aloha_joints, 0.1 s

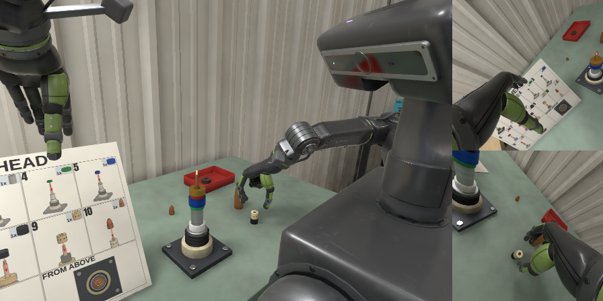R joints 120 66 -108 137 -107 68 -119, 393 -199 70, 0 0 -100, 97 24 0, 50, tips 15 14 124, 24 79 125, 7 80 125, -10 40 66, -22 39 60. L joints -22 124 64 101 116 -80 24, 410 244 319, 2 0 -100, -94 34 -2, 96, tips 15 12 123, 21 -106 124, 4 -106 125, -13 -107 122, -28 -104 102. Torso joints 226. Base. Camera -25 335 429, 68 -67 -30, -70 -72 3
[-0.387, 2.169, 1.116, 1.767, 2.020, -1.394, 0.423, 1.00, 0.015, 0.012, 0.123, 0.021, -0.106, 0.124, 0.004, -0.106, 0.125, -0.013, -0.107, 0.122, -0.028, -0.104, 0.102, 2.089, 1.160, -1.887, 2.390, -1.876, 1.185, -2.074, 0.52, 0.015, 0.014, 0.124, 0.024, 0.079, 0.125, 0.007, 0.080, 0.125, -0.010, 0.040, 0.066, -0.022, 0.039, 0.060, 0.226, 0.000, 0.000, 0.000]

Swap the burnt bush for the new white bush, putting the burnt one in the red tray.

[-0.387, 2.169, 1.116, 1.767, 2.020, -1.394, 0.423, 1.00, 0.015, 0.012, 0.123, 0.021, -0.106, 0.124, 0.004, -0.106, 0.125, -0.013, -0.107, 0.122, -0.028, -0.104, 0.102, 2.081, 1.166, -1.892, 2.397, -1.892, 1.183, -2.068, 0.52, 0.015, 0.014, 0.125, 0.024, 0.079, 0.126, 0.007, 0.080, 0.125, -0.010, 0.040, 0.066, -0.021, 0.039, 0.060, 0.226, 0.000, 0.000, 0.000]
